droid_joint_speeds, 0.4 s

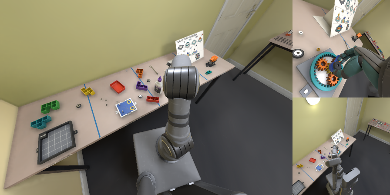R joints -16 19 -43 106 -16 32 50, 476 -228 73, -1 1 -100, 49 -87 -1, 30, tips 12 18 104, 21 61 105, 5 61 105. Torso joints 343. Base. Camera 9 142 586, 55 -13 -82, -23 -97 0

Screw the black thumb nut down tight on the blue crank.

[1.56, -0.10, 1.29, -0.03, 1.77, 0.00, -3.23, 0.62, 0.000, 0.000, 0.000, 0.000, 0.000, 0.000, 0.000, 0.000, 0.000, 0.000, 0.000, 0.000, 0.000]
